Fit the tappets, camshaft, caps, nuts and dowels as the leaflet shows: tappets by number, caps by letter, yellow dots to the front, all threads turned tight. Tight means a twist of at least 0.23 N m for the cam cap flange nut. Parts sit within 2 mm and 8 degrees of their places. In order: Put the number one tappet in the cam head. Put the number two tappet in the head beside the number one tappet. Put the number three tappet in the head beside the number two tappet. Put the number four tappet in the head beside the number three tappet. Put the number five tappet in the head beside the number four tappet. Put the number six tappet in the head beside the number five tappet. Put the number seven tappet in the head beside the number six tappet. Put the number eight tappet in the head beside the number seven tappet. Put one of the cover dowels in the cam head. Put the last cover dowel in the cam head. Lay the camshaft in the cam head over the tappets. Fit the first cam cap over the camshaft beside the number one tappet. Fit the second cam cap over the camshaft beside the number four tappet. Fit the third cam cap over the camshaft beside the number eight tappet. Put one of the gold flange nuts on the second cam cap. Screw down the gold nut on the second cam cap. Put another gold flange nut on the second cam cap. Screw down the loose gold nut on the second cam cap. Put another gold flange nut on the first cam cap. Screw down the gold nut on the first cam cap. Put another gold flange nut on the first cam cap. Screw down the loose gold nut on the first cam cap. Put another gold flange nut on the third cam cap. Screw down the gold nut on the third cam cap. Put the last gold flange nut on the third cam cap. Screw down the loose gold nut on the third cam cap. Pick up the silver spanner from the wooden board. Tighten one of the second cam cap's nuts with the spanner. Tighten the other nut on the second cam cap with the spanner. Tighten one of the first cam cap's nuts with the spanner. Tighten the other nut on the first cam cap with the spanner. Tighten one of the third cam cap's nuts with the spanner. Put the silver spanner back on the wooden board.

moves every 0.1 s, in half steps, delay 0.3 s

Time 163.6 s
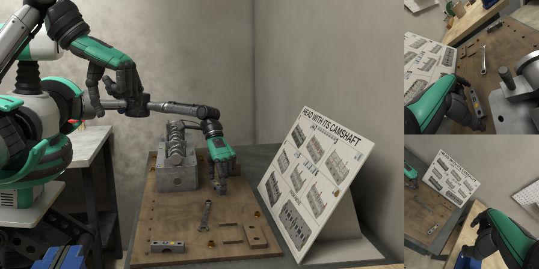C514 R461530420500600500600500507030t515516625i515578626m506544574r490540566l478539559e398543375 L508613526500600500466500594063t515506624i515400625m506457575r490460566l479461559e437561601

hold
Lt500498500i500503500
Lt500495500i500505500
Li500505500
Lt500496500i500505500
Lt500496500i500505500
Lt500496500i500505500
Lt500496500i500505500
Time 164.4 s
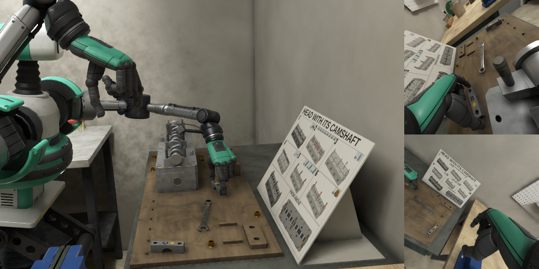C514 R461530420500600500600500507030t515516625i515578626m506544574r490540566l478539560e398543375 L508614526500600500466500594055t515502625i515406625m506457575r490460566l479461559e437562601

Lt500499500i500501500
Lt500493501i500507501m500500498r500500499
Lt501486500i501514500m500500497r500500497l500500498
L498496501t501482500i502518500m500500497l501500497
L497484502500498500500i501517499m500500497r500500497
L496468505500496500500t500482500i501518499m500500497r500500497l501499497e496480511
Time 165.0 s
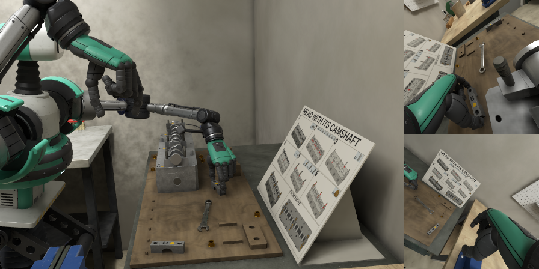C514 R461530420500600500600500507030t515516625i515578626m506544574r490540566l478539559e398543375 L508614526500600500466500594049t515498625i515411626m506457573r490460565l479461559e437562601

L490446513500490500500m500500497r500500497
L483428523500482500500m500500497r500500497l500500498
L472412539500472500500m500500497r500500497l500500498
L462406552500464500500
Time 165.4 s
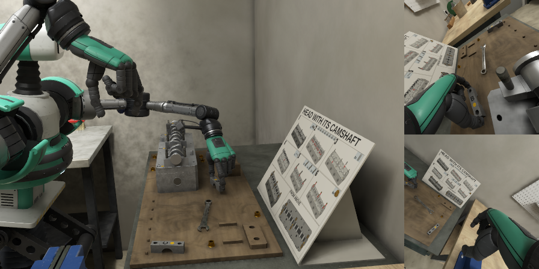C514 R461530420500600500600500507030t515516625i515578626m506544574r490540566l478539559e398543375 L507608527500600500463500593048t515497625i515412626m506457569r490460561l479460555e436558603

L455408566500454500500m500500497r500499498l500499498
L450416572500448500500e424458559
L443428580500442503500
L438438586500438503500t501481500m500499498r499499499l500499499
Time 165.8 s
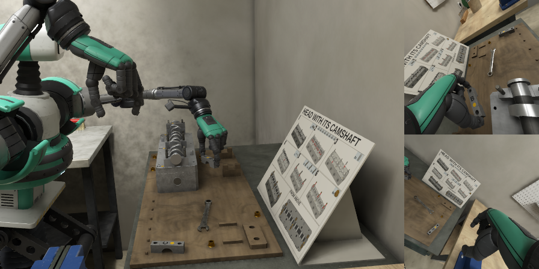C514 R461530420500600500600500507030t515516625i515578626m506544574r490540566l478539559e398543375 L499588539501600500438501578048t515497625i515412626m506457565r491460558l479460552e426551614

L436452593501434502500
L434464597501430502500
L434476597501430502500m500499500r500498499
L436486593501432502500
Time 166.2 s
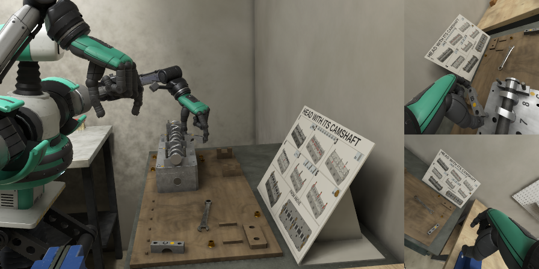C514 R461530420500600500600500507030t515516625i515578626m506544574r490540566l478539559e398543375 L487576556501600499410501544049t515497625i515412626m506456563r490459557l478459551e408546625

L446496577501444502500
L460504559500458503500
L475508537500474503500
L489510519501486502500
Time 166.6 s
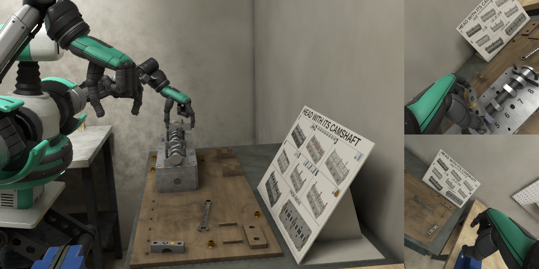C514 R461530420500600500600500507030t515516625i515578626m506544574r490540566l478539559e398543375 L476574572501600499400501506049t515497625i515412626m506455563r490457556l478459551e389547630

L496506505
hold
L498500501501500502500
hold
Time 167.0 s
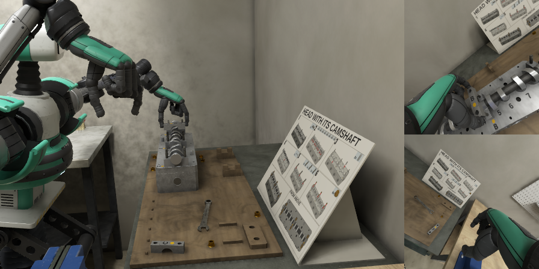C514 R461530420500600500600500507030t515516625i515578626m506544574r490540566l478539559e398543375 L473575577501600499400501493049t515497625i515412626m506455563r490457556l478459551e385548630

hold
hold
L503504500
L503508500497502500500
L503508500
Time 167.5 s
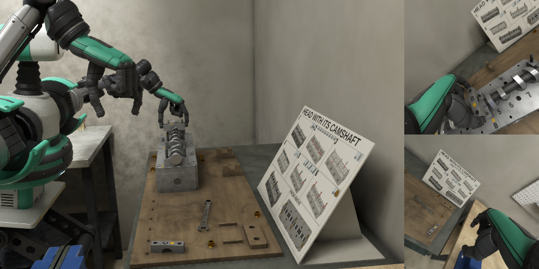C514 R461530420500600500600500507030t515516625i515578626m506544574r490540566l478539559e398543375 L472576577500600500400500493049t515497625i515412626m506455563r490457556l478459551e385548630

L500506500499500498500
hold
L500502500500496500500
L501502502500498500500
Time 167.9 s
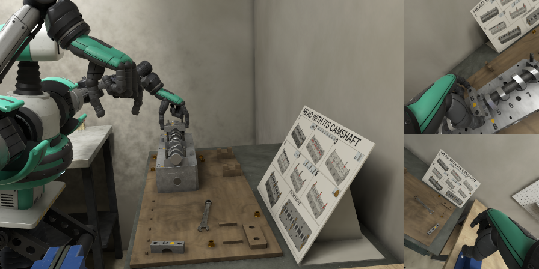C514 R461530420500600500600500507030t515516625i515578626m506544574r490540566l478539559e398543375 L473577577500600499400500494049t515497625i515412626m506455563r490457556l478459551e384548630

L498502501500502500500
L498502501500504500500
L497502500500504500500t502481500
L499502498500500500500
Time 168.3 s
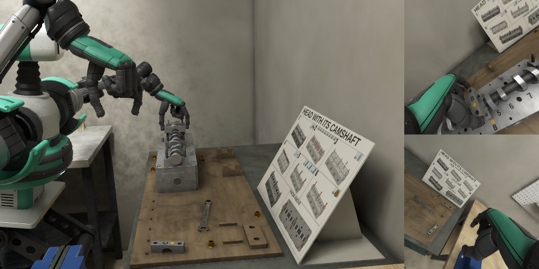C514 R461530420500600500600500507030t515516625i515578626m506544574r490540566l478539559e398543375 L473578578501600499400501493049t515497625i515412626m506455563r490457556l478459551e384548630

L500504500
L502504499500498500500
L500502500
hold
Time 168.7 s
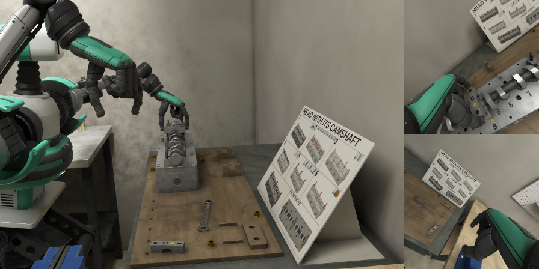C514 R461530420500600500600500507030t515516625i515578626m506544574r490540566l478539560e398543375 L473578578501600499400501494049t515497625i515412626m506455563r490457556l478459551e384548631

hold
L500504497
L500510497
L500514500
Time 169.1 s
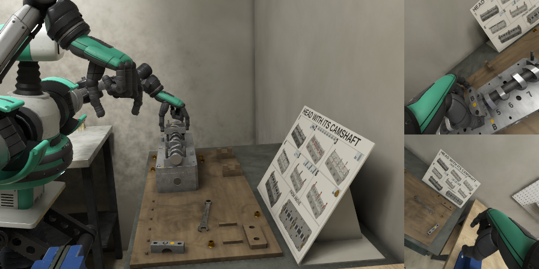C514 R461530420500600500600500507030t515516625i515578626m506544574r490540566l478539559e398543375 L473579578501600499400501494049t515497625i515412626m506455563r490457556l478459551e384548631

L500516503
L500518500
L500520497
L499518498
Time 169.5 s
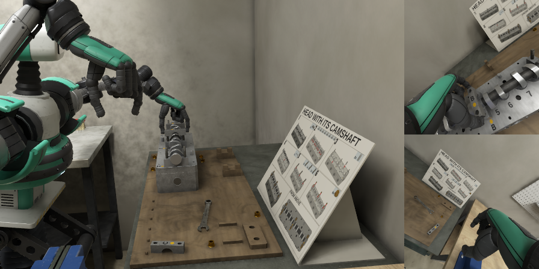C514 R461530420500600500600500507030t515516625i515578626m506544574r490540566l478539559e398543375 L473581578501600499400501494049t515497625i515412625m506455563r490457556l478459551e383549631

L500514500
L500512500
L500508500
hold
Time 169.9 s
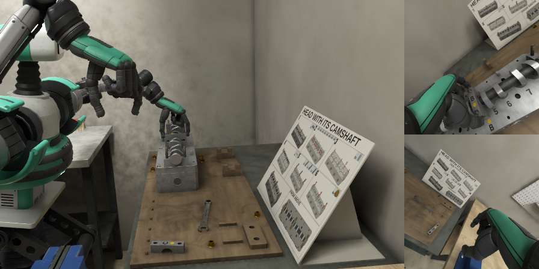C514 R461530420500600500600500507030t515516625i515578626m506544574r490540566l478539559e398543375 L473585578501600499400501494049t515497625i515412625m506455563r490457556l478459551e383549631

hold
Lt501491500i501509500
L500500500t500501500i500501500
L500498500i500499500
L499496498t500501500i500499500
L501486494t500501500i500498500
L501474484t500502500i500498500
L500468464499502498500t500507500i500491500m500501504r500501502l500500502
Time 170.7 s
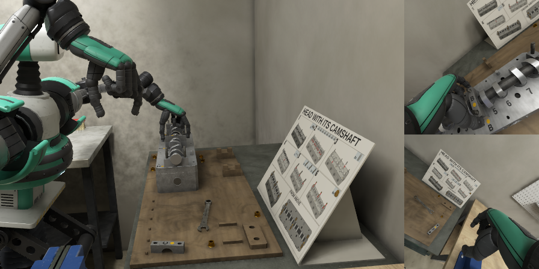C514 R461530420500600500600500507030t515516625i515578626m506544574r490540566l478539559e398543375 L473586578500600499400500494052t515499624i515410625m506455563r490457556l478459551e382549631

L501468439497504500500m500502507r500502506l500501503
L503470412496504501500t500503500m500502508r500501505l501502506e575478490
L503474389496504501500m500500506
L503478376497504500500m500500504r500500502l500500503
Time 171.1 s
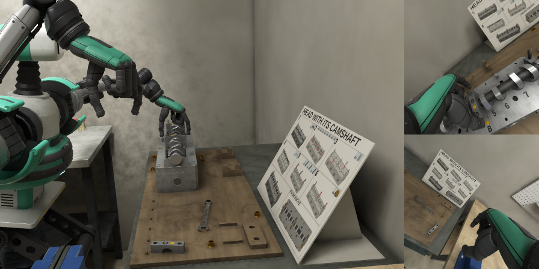C514 R461530420500600500600500507030t515516625i515578626m506544574r490540566l478539559e398543375 L473581573501600498400501494060t515504625i515403625m506456565r490458557l478459552e388548630

L502484372496506501500r500500502l500500502
L505488372496506501500r500500502l500500502
L503494374494506499500m500500501r500500502e605470433
L503506374494506499500
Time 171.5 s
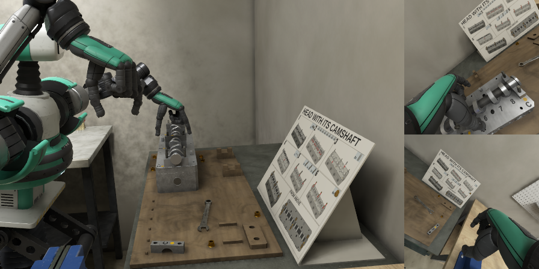C514 R461530420500600500600500507030t515516625i515578626m506544574r490540566l478539559e398543375 L473576550501600496400500497062t515506625i515400625m506457573r490459562l478460557e409543624

L501518375494504499500r500501501
L503532376494504499500r500501501
L501538378494506499500r500501501
L502542379494506499500e568504402
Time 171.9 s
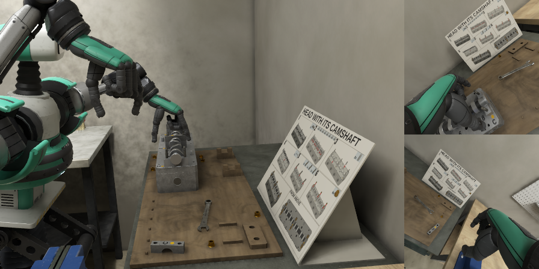C514 R461530420500600500600500507030t515516625i515578626m506544574r490540566l478539559e398543375 L474576524500600492400500501062t515506625i515400625m506457574r490459565l478461559e430539609

L502542379494506499500e558504399
L504542378494506499500e550510395
L501542378494506499500e542518391
L502544379494504499500e534522390
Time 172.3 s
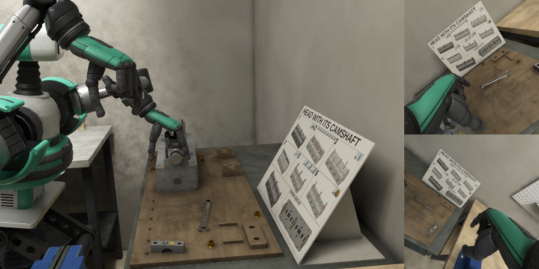C514 R461530420500600500600500507030t515516625i515578626m506544574r490540566l478539559e398543375 L474585496499599489400500505062t515506625i515400625m506457574r490460566l478461559e444539588

L504542378494504499500e524524390
L504542378494506499500e515526392
L504540381494506499500e505524392
L502538392494504499500e499542404
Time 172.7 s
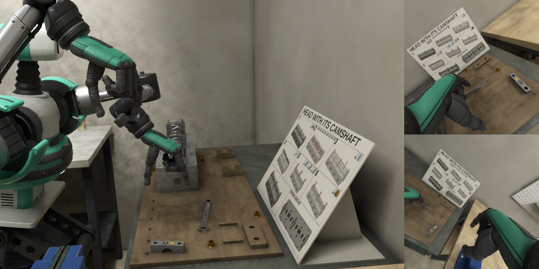C514 R461530420500600500600500507030t515516625i515578626m506544574r490540566l478539559e398543375 L474593474498599487400499508062t515506625i515400625m506457574r490460566l478461559e452543565

L504530408494504499500e493550419
L504524434
L504514459496502498500
L502508483
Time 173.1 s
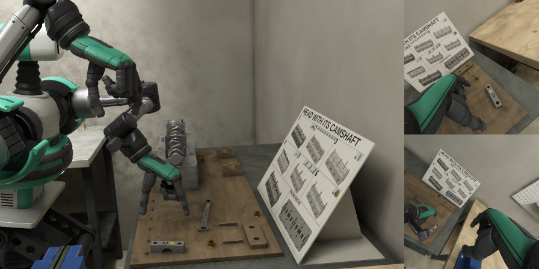C514 R461530420500600500600500507030t515516625i515578626m506544574r490540566l478539559e398543375 L474601450497599484401499512062t515506625i515400625m506457574r490460566l479461559e451551545

L502502496
hold
hold
hold
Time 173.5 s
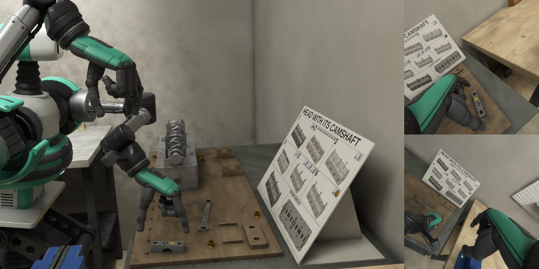C514 R461530420500600500600500507030t515516625i515578626m506544574r490540566l478539559e398543375 L474604442497598482401500513062t515506625i515400625m506457574r490460566l479461559e450553540

hold
L503514500
L508528501e499526498
L508540501500498500500e496544498
L506542501e496542498
L502534499e496532498
